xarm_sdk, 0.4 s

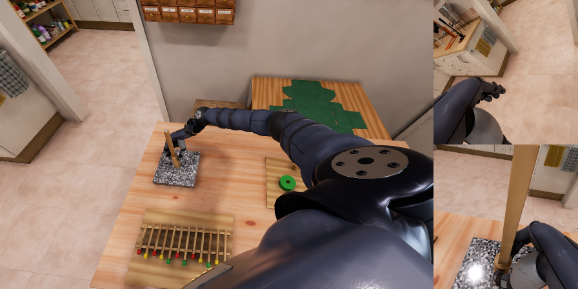R 568 -151 101, -31 38 -87, 79 62 -1, 21, tips 15 28 124, 24 63 125, 6 64 125, -10 43 56, -22 42 51. L 497 384 506, 0 0 -100, -100 0 0, 96, tips 15 12 123, 21 -106 124, 4 -106 125, -13 -107 122, -28 -104 102. Base. Head -35 53. Camera 111 -42 769, 49 -35 -80, -58 -81 0
right.set_servo_cartesian([568.1, -150.8, 101.1, -179.6, -29.4, 127.9])
right.set_gripper_position(184)
right.move_thumb(15.0, 27.9, 124.0)
right.move_index(23.5, 63.3, 125.3)
right.move_middle(6.2, 64.1, 125.0)
right.move_ring(-10.2, 42.8, 56.2)
right.move_little(-21.8, 42.0, 51.1)
left.set_servo_cartesian([496.7, 384.1, 506.5, 180.0, 0.0, -90.0])
left.set_gripper_position(850)
left.move_thumb(15.1, 12.0, 123.1)
left.move_index(21.1, -105.7, 124.2)
left.move_middle(4.0, -106.2, 125.3)
left.move_ring(-12.5, -106.9, 121.5)
left.move_little(-28.1, -104.4, 102.2)
base.move(0.0, 0.0, 0.0)
head.move(-35.5, 53.2)

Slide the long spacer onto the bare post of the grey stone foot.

right.set_servo_cartesian([568.5, -152.2, 99.9, -179.5, -29.3, 127.9])
right.set_gripper_position(200)
right.move_thumb(15.1, 25.8, 124.0)
right.move_index(23.5, 64.6, 125.3)
right.move_middle(6.2, 65.3, 125.0)
right.move_ring(-10.5, 42.2, 55.8)
right.move_little(-21.2, 41.2, 51.4)
left.set_servo_cartesian([496.5, 383.6, 506.7, 180.0, 0.0, -90.0])
head.move(-35.3, 53.2)
